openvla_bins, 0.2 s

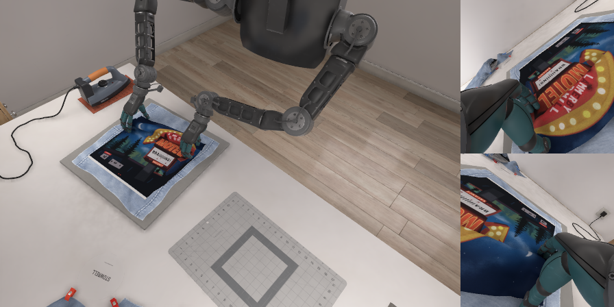R -411 -138 1356, -2 65 76, -61 59 -53, 96, tips 15 -6 125, 21 105 124, 4 105 125, -12 107 122. L -161 -21 1260, -1 65 76, 61 -60 52, 56, tips 15 -10 124, 21 -81 126, 4 -82 125, -12 -82 122. Base. Camera 986, 1 -64 -77

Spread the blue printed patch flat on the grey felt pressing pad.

130 127 130 128 128 128 255 128 123 126 128 128 128 128 128 128 128 128 128 129 128 129 128 128 128 186 128 130 128 128 126 128 128 126 128 128 126 128 128 128 128
